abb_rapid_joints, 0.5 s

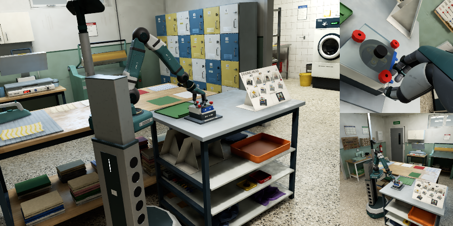R joints 30 12 132 -1 1, 466 -213 116, 1 0 -100, 87 -50 0, 22, tips 16 29 124, 24 68 126, 6 64 125. Torso joints 641. Base. Camera -1038 -1168 624, 74 60 -29, 61 -79 -8
MoveAbsJ [29.6,12.0,132.2,-1.3,0.5], vmax, fine, tool0;
g_MoveTo 22.5;
Set_thumb [15.7,28.7,124.3];
Set_index [24.3,68.3,126.0];
Set_middle [6.4,64.2,124.9];
Set_torso [641.3];
Set_base [0.0,0.0,0.0];

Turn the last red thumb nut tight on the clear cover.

MoveAbsJ [25.3,14.6,128.5,0.1,0.0], vmax, fine, tool0;
g_MoveTo 21.1;
Set_thumb [16.3,29.4,123.9];
Set_index [23.7,64.5,125.6];
Set_middle [6.5,64.7,125.4];
Set_base [-0.2,0.0,0.0];
